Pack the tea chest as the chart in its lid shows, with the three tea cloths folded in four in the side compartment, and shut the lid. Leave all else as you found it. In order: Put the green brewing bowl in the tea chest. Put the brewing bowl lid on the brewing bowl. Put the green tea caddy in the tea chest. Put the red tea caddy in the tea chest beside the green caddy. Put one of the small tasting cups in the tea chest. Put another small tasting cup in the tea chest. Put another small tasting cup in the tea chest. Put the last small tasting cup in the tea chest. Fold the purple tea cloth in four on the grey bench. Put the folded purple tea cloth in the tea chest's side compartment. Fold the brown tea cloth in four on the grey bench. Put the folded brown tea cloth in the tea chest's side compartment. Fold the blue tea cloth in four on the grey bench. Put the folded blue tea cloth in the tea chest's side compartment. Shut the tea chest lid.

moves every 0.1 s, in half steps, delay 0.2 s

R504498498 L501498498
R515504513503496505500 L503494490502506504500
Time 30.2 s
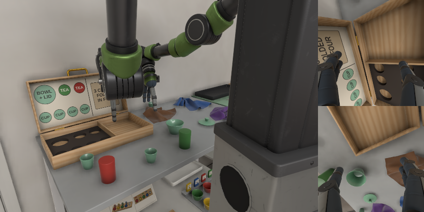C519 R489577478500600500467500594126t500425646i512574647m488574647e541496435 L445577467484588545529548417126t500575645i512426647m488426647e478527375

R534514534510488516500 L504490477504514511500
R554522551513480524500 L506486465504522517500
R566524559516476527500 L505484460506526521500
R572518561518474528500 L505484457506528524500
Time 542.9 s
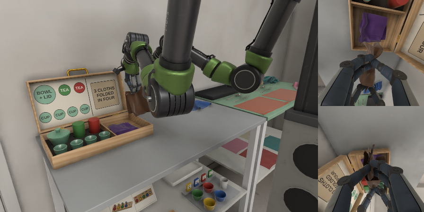C519 R489559485476597498557513419000t500493646i512506648m488506647e581537428 L471559470503598520436486575000t500508645i512497646m488497646e508537369

hold
hold
hold
hold
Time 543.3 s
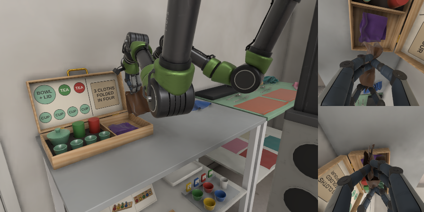C519 R489559485476597498557513419000t500493646i512506648m488506647e581537428 L471559470503598520436486575000t500508645i512497646m488497646e508537369

hold
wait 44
R479500503 L479500503500498500500
R457502508502500501500 L457500508500496500500
R437504512 L437502512500494500500
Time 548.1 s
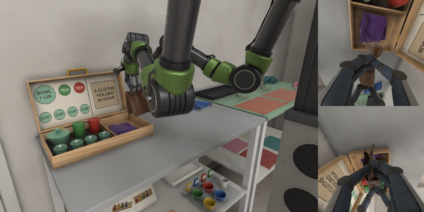C519 R489559485476597498557513419000t500493646i512506648m488506647e581537428 L470559470503598520436486575000t500508645i512497646m488497646e508537369

R430506512 L429504513501494498500
R429506511502500501500 L427502512503494499500
R429506511 L429502513503494499500
R431506515502498504500 L431504515502494501500
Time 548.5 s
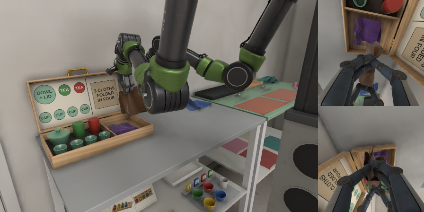C519 R479560487475597498557513419000t500493646i512506648m488506647e575535431 L461559472503598521434487574000t500508645i512497646m488497646e505536373

R431508517 L433508518502494501500
R435514522 L435512522
R438518529503500502500 L436518528
R443526532 L442524531502498501500
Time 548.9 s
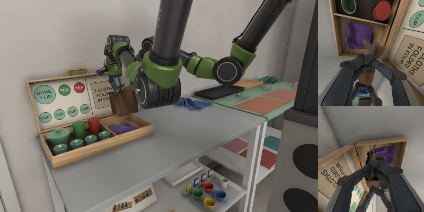C519 R468561490474597499558514420000t500493646i512506648m488505647e567531434 L450561475503598521431486571000t500508645i512497646m488497646e500534377

R448532533 L445530533503498502500
R456542531502500504500 L457540529505500503500
R466550526504500505500 L466550523506500506500
R480560516506502506500 L480560513506500506500
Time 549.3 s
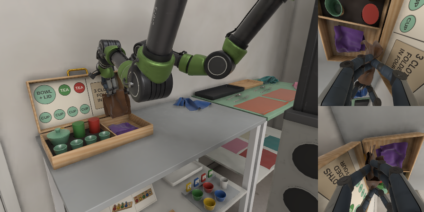C519 R458566495474597500558515420000t500493646i512506648m488505647e559526438 L440565480502597522431485571000t500508645i512497646m488497646e495530382

R492564505506502506500 L490562505506498506500
R500548500 L498548499
hold
L503508499502500501500
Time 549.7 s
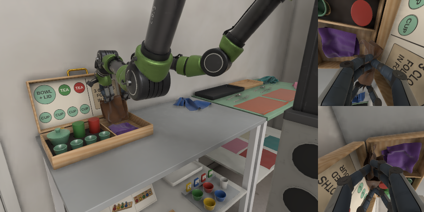C519 R454576498472596502557519420000t500493646i512506648m488505647e556524440 L436574483500597525431482570000t500508645i512497646m488497646e494529383

hold
R503500499
hold
hold
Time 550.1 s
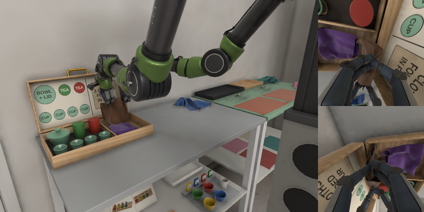C519 R454578498471596503557520420000t500493646i512506648m488505647e556524440 L436577483499597526431481570000t500508645i512497646m488497646e494530382

hold
hold
hold
hold
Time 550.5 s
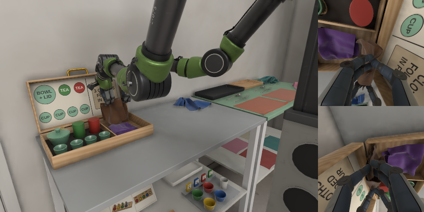C519 R454578498471596503557520420000t500493646i512506648m488505647e556524440 L436577483499597526431481570000t500508645i512497646m488497646e494530382

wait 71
R512498486503500502500 L510498485502500501500
R520498473505500503500 L517498473505500503500
R527502463507500504500 L525502461507500504500
R529504459507500504500 L527506458507500504500
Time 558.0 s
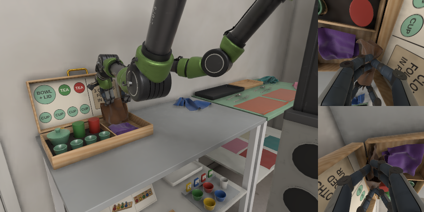C519 R454578497471596503557520420000t500493646i512506648m488505647e557525439 L436577483499597526431481570000t500508645i512497646m488497646e494530382

R529512459507502504500 L527512458507498504500
R528518461507502504500 L528518461506498506500
R526522464508502505500 L526522464506498506500
R525524466507500507500 L525524466507500507500
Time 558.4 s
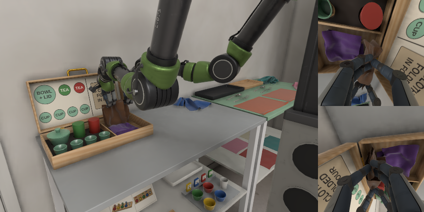C519 R458579491468595507556524421000t500493646i512506648m488505647e563530434 L440578477497596529431476569000t500508645i512497646m488497646e499534374

R526528467506500506500 L524528468507500504500
R525530469506500506500 L526530467507500504500
R525530469507500504500 L525530469507500504500
R525530469507500504500 L525530469507500504500
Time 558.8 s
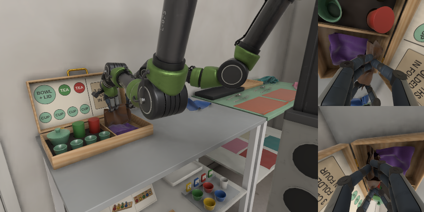C519 R462583486465593511555529421000t500493646i512506648m488505647e570533429 L444582471493594533432472568000t500508645i512497646m488497646e504537367

R525532469506502506500 L524532470506500506500
R524532470506502506500 L524532470506498506500
R524532470506502506500 L524532470506498506500
R525532469506500506500 L524530470507498504500
